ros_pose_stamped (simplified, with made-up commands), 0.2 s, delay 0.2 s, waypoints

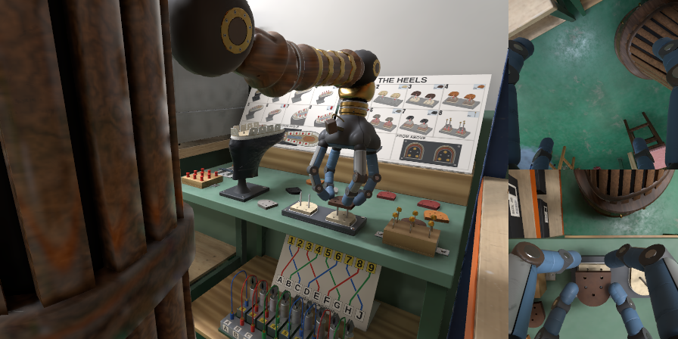R 371 -317 83, -22 7 -97, 89 42 -17, 58, tips 0 -36 177, 34 0 176, 5 41 179, -41 -5 179. L 348 353 277, 0 0 -100, 0 -100 0, 195, tips 0 110 179, 110 0 179, 0 -110 179, -110 0 179. Base. Camera -295 -320 321, 92 29 -27, 30 -96 0
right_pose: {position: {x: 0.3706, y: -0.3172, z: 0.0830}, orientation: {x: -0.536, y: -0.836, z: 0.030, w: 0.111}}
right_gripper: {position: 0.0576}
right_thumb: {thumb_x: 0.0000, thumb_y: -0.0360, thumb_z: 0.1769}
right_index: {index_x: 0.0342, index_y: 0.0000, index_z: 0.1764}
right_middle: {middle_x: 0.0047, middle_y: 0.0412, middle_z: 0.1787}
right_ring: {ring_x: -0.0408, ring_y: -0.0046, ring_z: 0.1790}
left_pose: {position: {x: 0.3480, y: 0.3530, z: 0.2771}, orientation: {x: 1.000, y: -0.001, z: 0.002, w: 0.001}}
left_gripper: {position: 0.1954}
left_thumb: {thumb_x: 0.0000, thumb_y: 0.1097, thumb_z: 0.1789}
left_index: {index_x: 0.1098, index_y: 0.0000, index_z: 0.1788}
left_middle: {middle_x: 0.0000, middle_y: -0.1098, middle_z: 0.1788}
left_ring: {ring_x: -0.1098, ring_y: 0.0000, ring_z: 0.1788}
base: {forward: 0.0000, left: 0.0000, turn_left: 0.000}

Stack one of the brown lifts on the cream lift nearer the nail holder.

right_pose: {position: {x: 0.3708, y: -0.3171, z: 0.0640}, orientation: {x: -0.536, y: -0.836, z: 0.030, w: 0.111}}
right_gripper: {position: 0.0424}
right_index: {index_x: 0.0344, index_y: 0.0000, index_z: 0.1763}
right_middle: {middle_x: -0.0002, middle_y: 0.0356, middle_z: 0.1773}
right_ring: {ring_x: -0.0342, ring_y: 0.0003, ring_z: 0.1767}
left_pose: {position: {x: 0.3483, y: 0.3527, z: 0.2770}, orientation: {x: 1.000, y: 0.000, z: 0.000, w: -0.001}}
left_thumb: {thumb_x: 0.0000, thumb_y: 0.1098, thumb_z: 0.1788}
left_index: {index_x: 0.1099, index_y: 0.0000, index_z: 0.1788}
left_middle: {middle_x: 0.0000, middle_y: -0.1099, middle_z: 0.1788}
base: {forward: 0.0000, left: 0.0004, turn_left: 0.000}
